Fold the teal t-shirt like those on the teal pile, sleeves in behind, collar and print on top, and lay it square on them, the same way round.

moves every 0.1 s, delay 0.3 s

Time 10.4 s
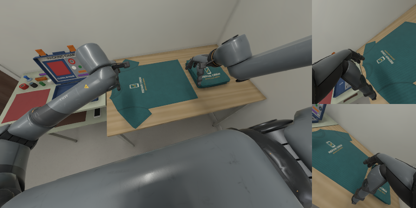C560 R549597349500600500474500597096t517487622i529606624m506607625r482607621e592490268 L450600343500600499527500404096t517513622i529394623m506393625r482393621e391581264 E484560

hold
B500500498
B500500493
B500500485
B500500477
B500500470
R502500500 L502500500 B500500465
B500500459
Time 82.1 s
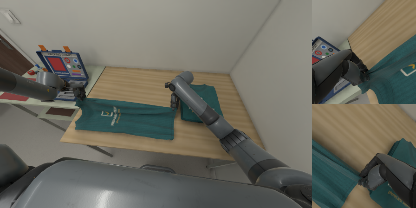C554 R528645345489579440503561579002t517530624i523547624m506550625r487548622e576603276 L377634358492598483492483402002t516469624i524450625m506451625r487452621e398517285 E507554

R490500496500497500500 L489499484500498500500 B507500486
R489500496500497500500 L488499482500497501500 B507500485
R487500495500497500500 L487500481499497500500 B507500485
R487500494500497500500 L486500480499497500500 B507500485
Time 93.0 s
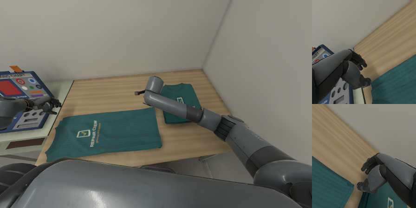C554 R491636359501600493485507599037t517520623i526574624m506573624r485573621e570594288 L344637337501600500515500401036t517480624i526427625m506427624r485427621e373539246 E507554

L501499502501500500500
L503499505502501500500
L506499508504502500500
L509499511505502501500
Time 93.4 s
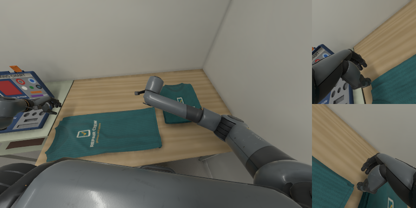C554 R491636359501600493485507599037t517520623i526574624m506573624r485573621e570594288 L344637337501600500515500401036t517480624i526427625m506427624r485427621e373539246 E507554

L512499514506501501500e499507499
L514499516507502501500e499508499
L517500517507502501500e499511499
R500500500 L520502518506502501500e499513499
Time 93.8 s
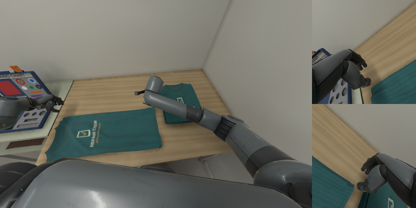C554 R491636359501600493485507599037t517520623i526574624m506573624r485573621e570594288 L347636342500600507513506401036t517480624i526427625m506427624r485427621e372541245 E507554

L524505518505502501500
L529507517503503501500
Re499500500 L535510516501504502500e500519504
L541514514498506501500e501523503
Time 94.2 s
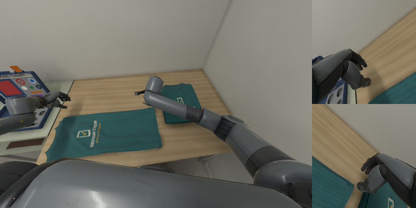C554 R491636359501600493485507599037t517520623i526574624m506573624r485573621e570594288 L355637350499599516510516402036t517480624i526427625m506427624r485427621e372546245 E507554

L550517509495509501500e502523506
L559517506493513501500e502519511
L567516503492517500500e503519513
L576514498491521499500e505521516
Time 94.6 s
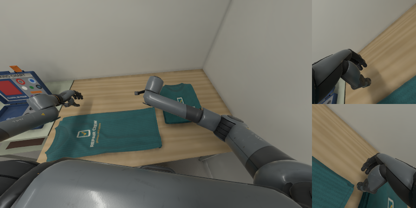C554 R491636359501600493485507599037t517520623i526574624m506573624r485573621e569595288 L372643356500599516502516401036t517480624i526427625m506427624r485427621e372555246 E507554

L585509493491527498500e506519518
L591505486491532497500e507518521
L591499480492535497500e508516522
L582494474494538498500e508513522
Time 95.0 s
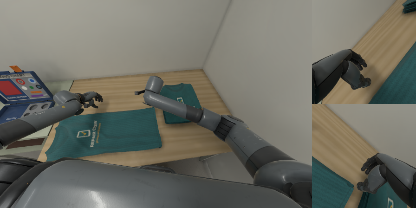C554 R491636359501600493485507599037t517520623i526574624m506573624r485573621e570594287 L403650356503600503475503403036t517480624i526427625m506427624r485427621e374564252 E507554

L567493471497540501500e508511520
L554492470500540502500e508509519
L545491471501539502500e508507518
L539490471502538501500e508507517
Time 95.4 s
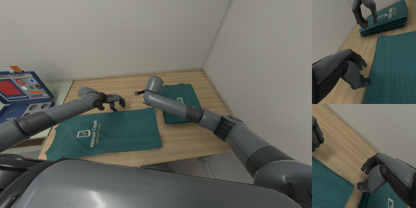C554 R491636359501600493485507599037t517520623i526574624m506573624r485573621e569594287 L440649345503599490428495431036t517480624i526427625m506427624r485427621e377571261 E507554

L533489472502537499500
L528489474502534498500
L524489477503531498500
L519490480503527498500
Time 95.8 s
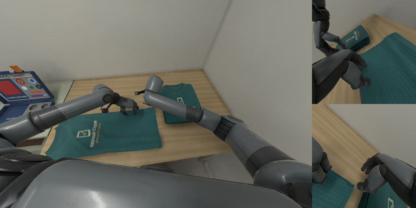C554 R491636359501600493485507599037t517520623i526574624m506573624r485573621e569594288 L460644332496600492402494483036t517480624i526427625m506427624r485427621e381574269 E507554

L515491482502523497500
L511492486501519497500e504499509
L508494490501514498500e503497508
L505497493501508499500
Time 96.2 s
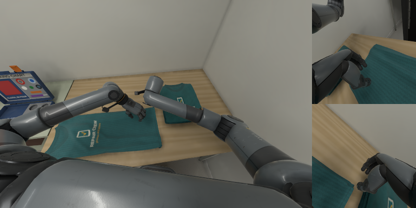C554 R491636359501600493485507599037t517520623i526574624m506573624r485573621e569594288 L470640323497600498404498528036t517480624i526427625m506427624r485427621e384577275 E507554

L503499496500504499500
hold
hold
hold
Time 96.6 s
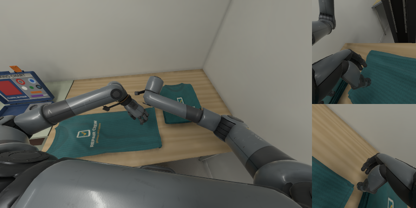C554 R491636359501600493485507599037t517520623i526574624m506573624r485573621e569594287 L473638318500600500411500545036t517480624i526427625m506427624r485427621e385577278 E507554

R501500500501498500500t500494500i501506500m500506500r499507500 Lt500505500i501495500m500495500r499494500
R501500501501495500500t500488500i501512500m500512500r499512500 Lt500511500i501489500m500489500r499489500
R502500502500492500500t500483500i502516500m500516500r499515501 Lt500516500i501484500m500484500r499484500
R502500502500490500500t500482500i502517500m500518500r499516500 Lt500518500i502482500m500482500r499484500
R503500502501488501500t500487500i501512500m500513500r499513500 Lt500515500i501486500m500486500r499486499
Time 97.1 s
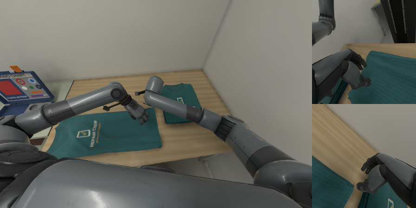C554 R491636359502600494482506598043t517518623i526576624m506576624r485577621e570594287 L473638318500600500411500546041t517482624i526425625m506424624r485424621e386577278 E507554

R503500502501487501500
R504501502501486501500t500497500
R504501503501485501500
R504501503501485501500
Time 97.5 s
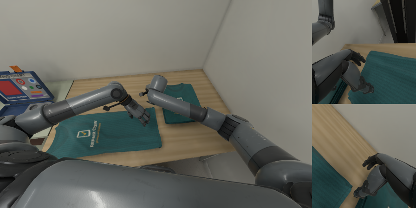C554 R492636360502600495467505594081t517498624i528595624m506596625r483595621e573593287 L473638318500600500411500546080t517501624i528404625m506405625r483405621e386577278 E507554

R504501504501485500500e510490504
R504501503501484500500
R504501503501484501500
R503501503501484501500
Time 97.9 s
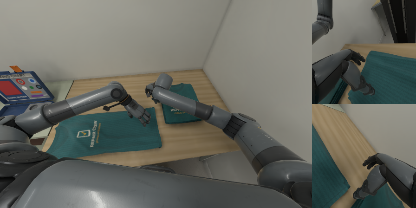C554 R493637362502600497446503584084t517496624i528596624m506597624r483597621e577591288 L473638318500600500411500546084t517504624i528403625m506403625r483403621e386577278 E507554

R503500503501485501500
R503500503501486501500
R504501503501487501500
R503500502500488501500
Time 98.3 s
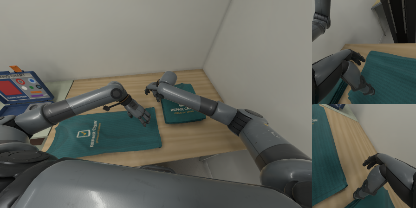C554 R495637363501600499427502568084t517496624i528596624m506597624r483597621e581587289 L473637318500600500411500546084t517504624i528403625m506403625r483403621e385577278 E507554

R503500502500490500500
R502501502501492500500
R501501501500493500500
R501500500500496500500
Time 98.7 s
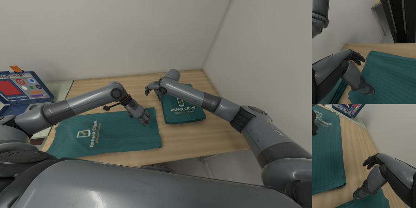C554 R496637364500600500415500553084t517496624i528596624m506597624r483597621e582584291 L473637318500600500411500546084t517504624i528403625m506403625r483403621e385577278 E507554

R500499500
hold
hold
hold
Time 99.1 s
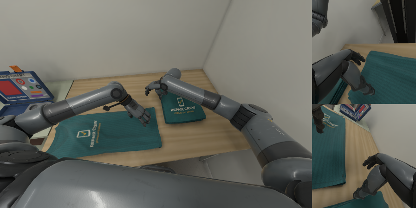C554 R497637365500600501411500546084t517496624i528596624m506597624r483597621e582582292 L473638318500600500411500546084t517504624i528403625m506403625r483403621e386577278 E507554

B500500507
B500500519
L499499500 B500500534
R498500499 B500500547
R497500499 B500500558
R498500500500499500500 L498500499 B500500566
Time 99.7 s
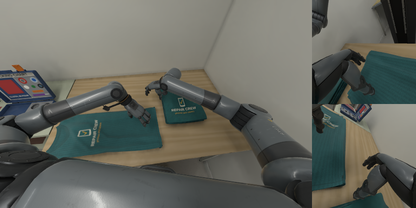C554 R497637365500600501411500546084t517496624i528596624m506597624r483597621e581582292 L473637318500600500411500546084t517504624i528403625m506403625r483403621e385577278 E507554

R499499500 L499500499500499500500 B500500571
B500500574
L500500500 B500500574
B500500572
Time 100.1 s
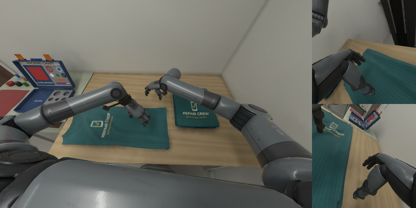C554 R497637365500600501411500546084t517496624i528596624m506597624r483597621e581582292 L473637318500600500411500546084t517504624i528403625m506403625r483403621e385576278 E507554

B500500567
B500500560
B500500550
B500500537
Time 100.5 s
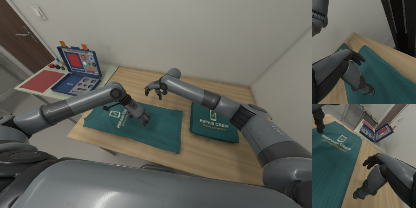C554 R496637365500600501411500545084t517496624i528596624m506597624r483597621e581582292 L473637318500600500411500545084t517504624i528403625m506403625r483403621e385576278 E507554

R502500500 B500500524
L502500500 B500500511
R503500500500501500500
hold
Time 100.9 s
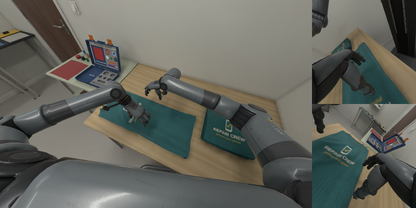C554 R497637365500600501411500545084t517496624i528596624m506597624r483597621e582582292 L473637318500600500411500545084t517504624i528403625m506403625r483403621e386576278 E507554

hold
L500500500500501500500
hold
hold
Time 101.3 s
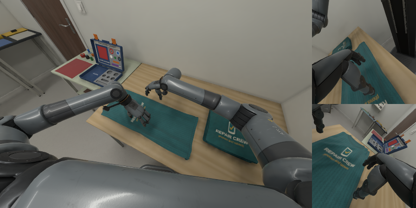C554 R497637365500600501411500546084t517496624i528596624m506597624r483597621e582582292 L473637318500600500411500545084t517504624i528403625m506403625r483403621e385577278 E507554

R500503500 L500503500
R500507500 L500507499
R499510499 L500510499500499500500
R499512500500499500500 L501512499500499499500
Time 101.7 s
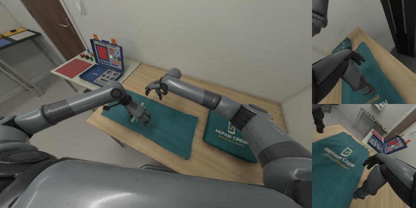C554 R497637365500600501411500546084t517496624i528596624m506597624r483597621e582582292 L473638319500600500411500546084t517504624i528403625m506403625r483403621e386577278 E507554

R499514500500499501500 L501514499
R499516500500499501500 L500515500500499499500
R500517500 L500516500
R499517499 L500518499
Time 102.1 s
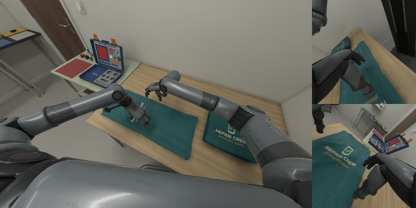C554 R497641365500600501411500546084t517496624i528596624m506597624r483597621e581584291 L473642318501600500411501545084t517504624i528403625m506403625r483403621e386579277 E507554

R499518499501499500500 L500518499500499500500
R499518500 L501517499499499499500
R499517500500499501500 L501517499
R499516500 L500516500500499499500
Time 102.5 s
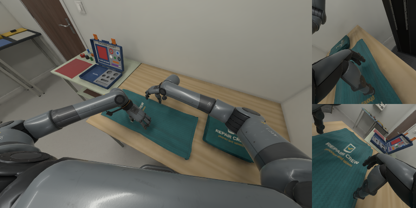C554 R496649365499600500411499545084t517496624i528596624m506597624r483597621e578586290 L473649318502600499410502544084t517504624i528403625m506403625r483403621e387582276 E507554

R499514500500499501500 L500514500
R499513499 L500512499
R500511499 L500511499
R500508500 L500508499500499500500
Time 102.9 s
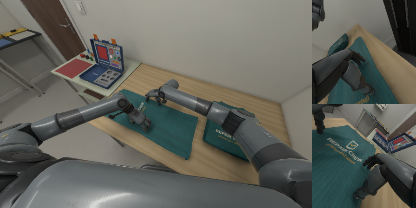C554 R496656365498600501410498543084t517496624i528596624m506597624r483597621e576589290 L473656318503600499410503543084t517504624i528403625m506403625r483403621e389585275 E507554

R500504500 L500504500
L500501500
hold
hold
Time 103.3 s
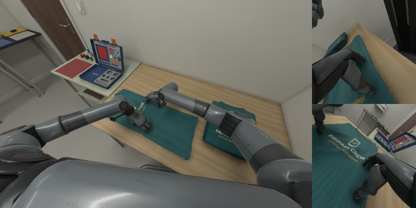C554 R496661365498600501410498543084t517496624i528596624m506597624r483597621e574590289 L474661317503600498409503542084t517504624i528403625m506403625r483403621e390587275 E507554

R500501500 L500500500
R500503500 L500502500
R500504500500499500500 L501503500
R500504500 L501503500
R500503500 L500503500
